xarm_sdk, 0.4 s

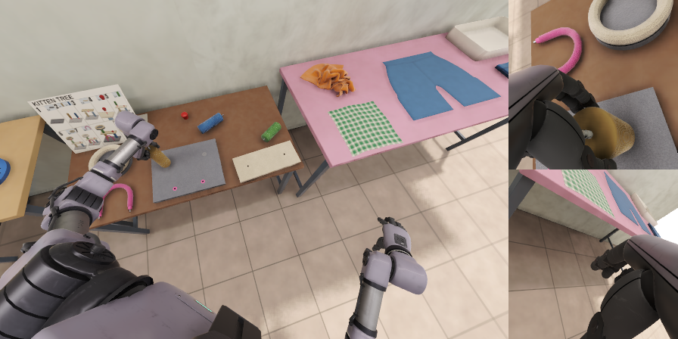R 469 -391 860, 16 -19 -97, 99 4 15, 96, tips 15 -12 123, 26 105 124, 5 106 125, -16 106 122, -40 102 103. L 341 665 843, 33 -10 -94, 83 -45 34, 55, tips 15 -12 124, 24 -82 126, 5 -82 125, -11 -40 65, -27 -38 58. Base. Head 28 67. Camera 212 27 1571, 35 19 -92, 47 -88 0
right.set_servo_cartesian([469.5, -390.6, 859.8, 171.1, 11.3, 90.5])
right.set_gripper_position(850)
right.move_thumb(15.0, -12.1, 123.0)
right.move_index(25.9, 105.5, 124.4)
right.move_middle(5.0, 106.4, 125.3)
right.move_ring(-16.1, 106.2, 121.7)
right.move_little(-39.7, 102.1, 103.2)
left.set_servo_cartesian([340.8, 665.2, 843.1, 160.0, -3.7, 62.7])
left.set_gripper_position(489)
left.move_thumb(15.1, -12.1, 124.1)
left.move_index(23.7, -82.2, 125.6)
left.move_middle(5.0, -82.4, 125.1)
left.move_ring(-11.3, -40.1, 64.8)
left.move_little(-27.1, -37.8, 58.1)
base.move(0.0, 0.0, 0.0)
head.move(28.1, 66.6)

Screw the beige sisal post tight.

right.set_servo_cartesian([469.2, -390.2, 859.6, 171.1, 11.3, 90.5])
right.move_thumb(15.0, -12.0, 123.1)
right.move_index(25.9, 105.4, 124.4)
right.move_middle(5.0, 106.3, 125.3)
right.move_ring(-16.1, 106.2, 121.8)
right.move_little(-39.7, 102.0, 103.2)
left.set_servo_cartesian([340.0, 666.7, 843.2, 159.8, -3.9, 44.3])
left.set_gripper_position(343)
left.move_thumb(18.0, -52.5, 113.1)
left.move_index(21.7, -59.1, 121.6)
left.move_middle(5.0, -60.4, 119.1)
left.move_ring(-11.4, -40.1, 60.6)
left.move_little(-27.1, -37.8, 54.9)
base.move(0.1, -0.2, 0.0)
